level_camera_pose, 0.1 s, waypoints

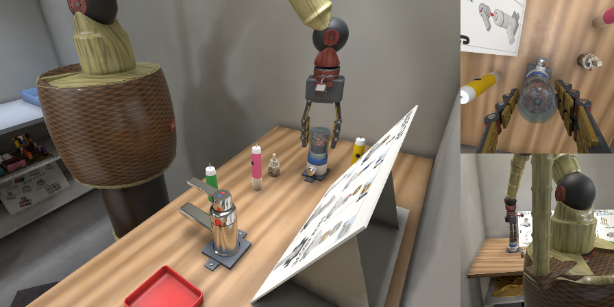R 234 363 716, 0 100 0, -93 0 37, 63. Base. Camera 477, -3 48 88, 100 6 0
R558591429500600500407500537063 B500500500

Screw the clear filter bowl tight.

R558591429499600500404499474063
